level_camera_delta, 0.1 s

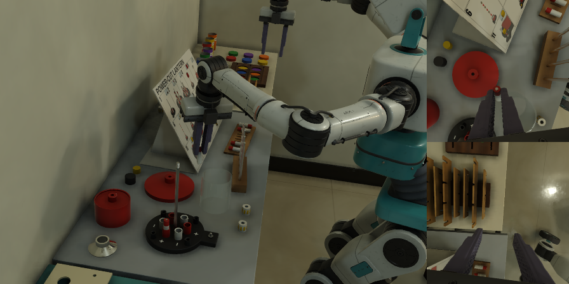R 273 580 1829, 0 100 0, 97 0 -25, 58. L 11 662 1169, -7 98 20, 95 0 32, 12. Base. Camera 819, 3 48 88, 100 -7 0

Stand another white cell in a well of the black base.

R500500500500500500500 L490506469510474506488 B500500500
